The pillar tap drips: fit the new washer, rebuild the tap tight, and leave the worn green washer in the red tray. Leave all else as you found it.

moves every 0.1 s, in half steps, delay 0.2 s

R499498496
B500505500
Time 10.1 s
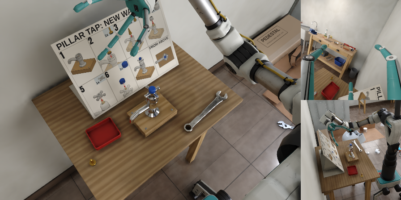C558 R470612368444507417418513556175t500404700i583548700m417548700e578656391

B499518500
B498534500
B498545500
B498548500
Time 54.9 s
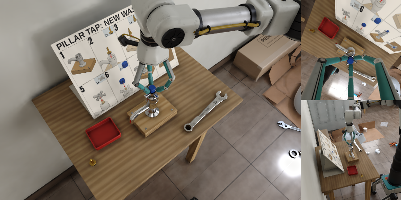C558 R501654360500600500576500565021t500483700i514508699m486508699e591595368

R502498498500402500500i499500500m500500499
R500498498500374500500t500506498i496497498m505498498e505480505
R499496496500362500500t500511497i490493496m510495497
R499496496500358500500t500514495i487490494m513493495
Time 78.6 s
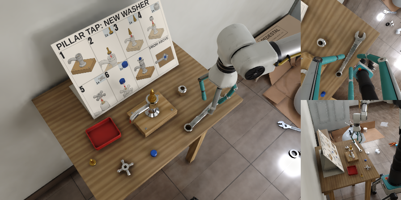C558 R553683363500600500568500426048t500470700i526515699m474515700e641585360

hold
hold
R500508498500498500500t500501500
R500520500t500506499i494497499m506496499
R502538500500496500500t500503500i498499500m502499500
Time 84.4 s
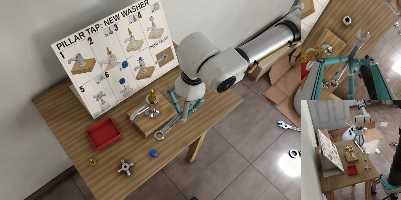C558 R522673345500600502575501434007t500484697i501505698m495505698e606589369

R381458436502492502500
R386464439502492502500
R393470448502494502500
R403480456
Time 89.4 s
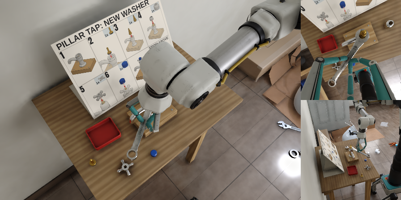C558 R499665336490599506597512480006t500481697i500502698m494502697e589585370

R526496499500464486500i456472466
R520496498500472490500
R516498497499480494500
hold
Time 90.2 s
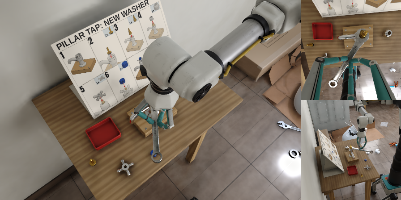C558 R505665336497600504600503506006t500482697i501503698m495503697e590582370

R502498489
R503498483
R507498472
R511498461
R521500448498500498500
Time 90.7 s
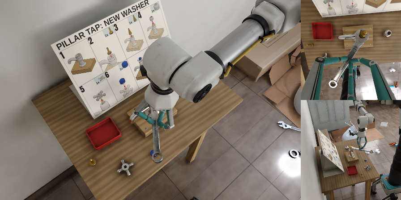C558 R505665336497600505600503506006t500482697i501503698m495503697e590582370

R530502442498504498500
R547508455498510498500
R561514479496518499500
R570518518498526500500
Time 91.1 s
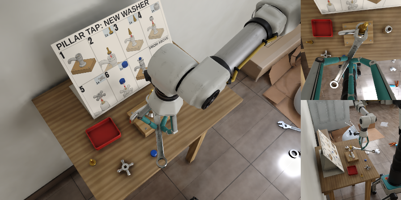C558 R509666329497600504600503504006t500481697i501503698m495503697e590584370

R576524539496532499500
R580528551496536499500
R581528557498540498500
R582530561498546498500
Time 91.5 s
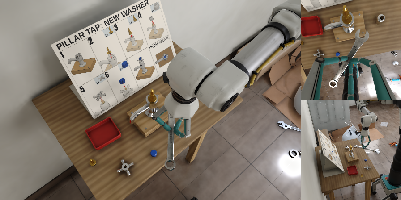C558 R521670334498600503599502488006t500481697i501503698m495503697e605586370

R583532565498548498500e610498480
R581534569498550500500e605496475
R581536569500550500500e603492474
R579540567500548498500
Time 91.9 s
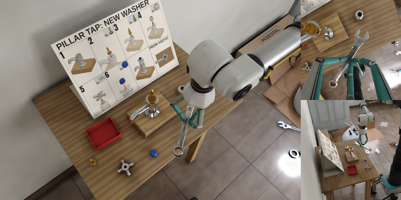C558 R534675344499600501593502463006t500481697i501503698m495503697e621586367

R575540566500546498500
R566542563500540498500
R561544558500536500500
R551546548500530500500
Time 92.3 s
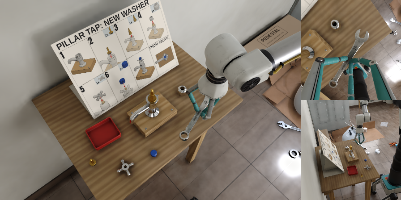C558 R546682355500600501580501441006t500481697i501503698m495503697e634586363

R541546537500524500500
R527546524500516500500
R514542512
R507534503
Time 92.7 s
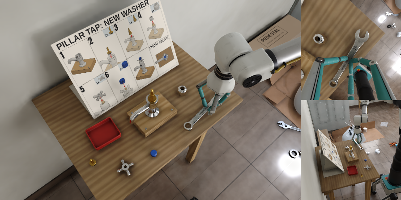C558 R554690362500600500571500429006t500481697i501503698m495503697e640587360

R502522500502502500500
R500512498
hold
hold
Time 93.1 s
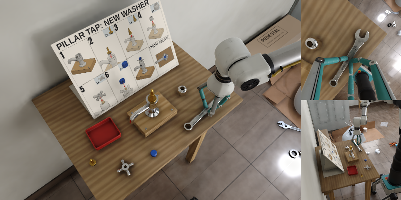C558 R554695363500600501570500428006t500482697i501503698m495503697e639589360

hold
R500496498500500500500t500539483
hold
hold
hold
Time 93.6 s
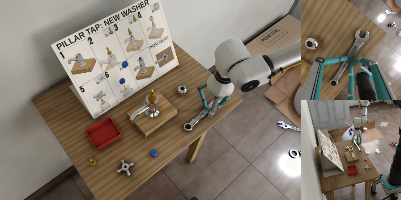C558 R554695363500600501569501428006t500482697i501503698m495503697e640589360

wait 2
Ri456472466m544474469
Ri457472466m543474469
R499498496t500539483i459472467m541475470
R499500496t500528490i474481481m527483482
R499504496498502500500t500509498i502497496m500498496
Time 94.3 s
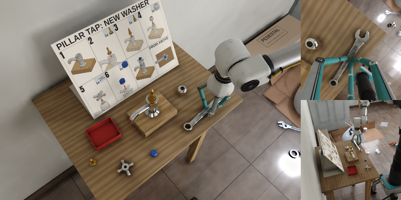C558 R554695363500600501569501428006t500481697i501503698m495503697e640589360

Rt500496502i522508502m482508502
Rt500494503i523508503m481508503
R501500496t500492503i519507503m484507504
R501498496t500494502i505503501m496503501
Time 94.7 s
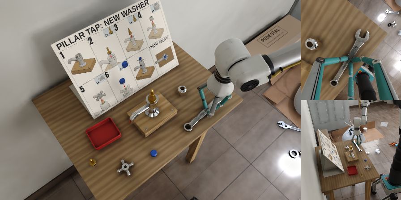C558 R554695363500600501569501428029t500480698i519509699m481509698e640589360

R501488496t500498501i499501500
R499474496500502500500t500501500i498500500m502500500
R493458497500520500500t500502499i498500500
R483446497500544500500t500502499m502500500
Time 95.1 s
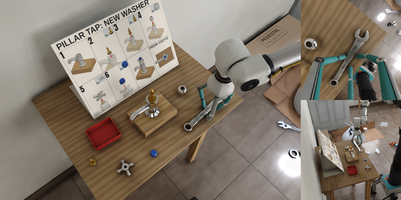C558 R554694363500600500569500427039t500474700i523512699m477512699e640589360

R471438495500572498500
R460434495500592498500i499500500m501500500
R454434494500604500500
R452438494500612500500i498500500m501500500e470490515
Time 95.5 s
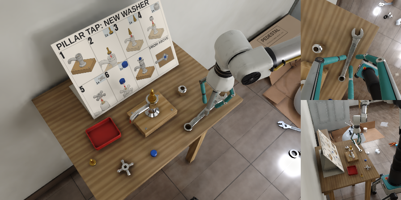C558 R551685363500600500542500409036t500476699i522512699m478512699e639587361

R452444494500614500500
R452446494500616500500
R452450494500616500500
R452452494500618500500
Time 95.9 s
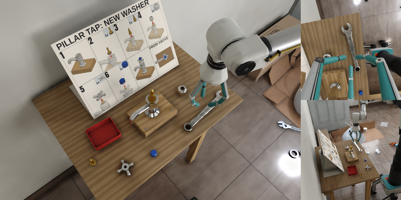C558 R543676362500600500482500402035t500476699i520512699m479512699e633586363

R454454494500618500500
R454456494500618500500
R454458494500616500500e464494513
R452458494500616500500e457498512
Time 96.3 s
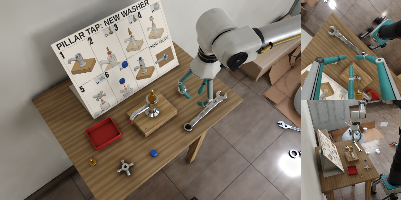C558 R536669362500600500426500432035t500476699i520512699m479512699e627587365

R452458494500618500500e459496511
R452460494500618500500e457500510
R452460494498618500500e459498509
R452460494500616500500e461498509
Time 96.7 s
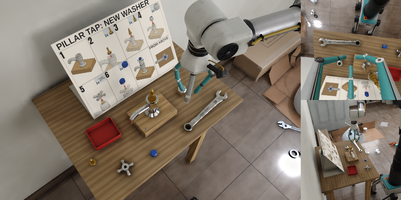C558 R528663361500600500400500490035t500476699i520512699m479512699e619586367

R450462493500616500500e455500508
R448462493500616500500e455496508
R444462494500618500500e450498507
R442462494500618500500
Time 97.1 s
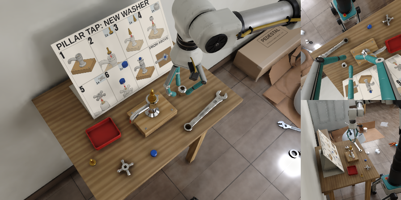C558 R521657361500600500414500552035t500476699i520512699m479512699e612586369

R440462494500616500500
R438466493500612500500
R435472491500606500500
R435482491502598500500
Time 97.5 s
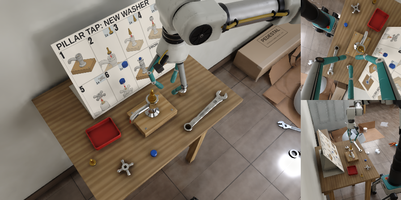C558 R511651361500600499462501592035t500476699i520512699m479512699e602586370

R446504493502586500500
R459526495502570502500e467518496
R475552496500546502500e487526494
R487566496
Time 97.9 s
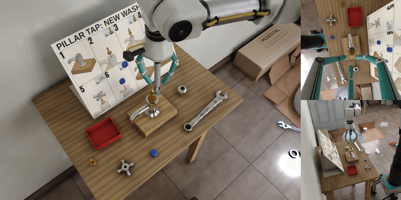C558 R502651360500600500511500599035t500476699i520512699m479512699e593588370

R495566497500510500500
R499558496
R499544496
R499530496
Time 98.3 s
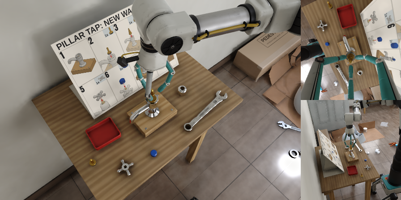C558 R501661360500600499521501598035t500476699i520512699m479512699e592593368

hold
hold
R500500498
hold
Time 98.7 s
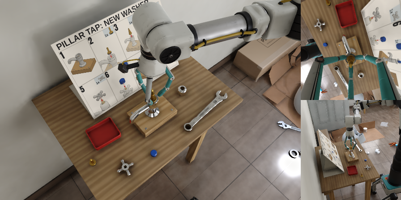C558 R501665360500600500521500598035t500476699i520512699m479512699e592595368

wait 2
Ri500499500
R499498496500498500500t500505500i496497500m504498500
hold
Rt500505500i496498500m504498500
R500496498500496500500t500505500i496498500m504497500
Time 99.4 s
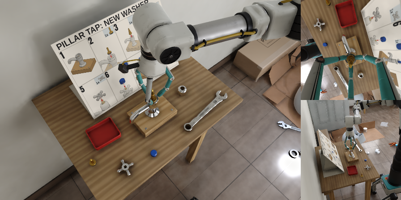C558 R501666360500600500521500598027t500480699i517510699m482511699e592595368

R500496498502488500500t500505500i496498500
R500496498502474500500t500505500i496498500m504498500
R500498498500438500500t500501500i496497500m504498500
R500498498500400500500t500499500i500499500m504498500e505482505
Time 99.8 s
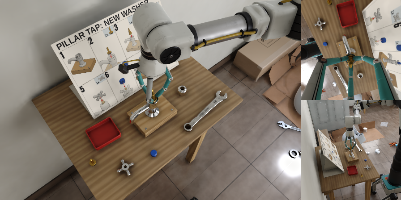C558 R501665360500600500515500599018t500485700i513508700m486508699e592594368

R502498498500370500500t500503499i498498499m501499499
R501498496500358500500t500509497i493495497m507497497
R499498496500352500500t500514495i487491494m512495495
R500498498500352500500t500515495i484488493m516493494e505478505
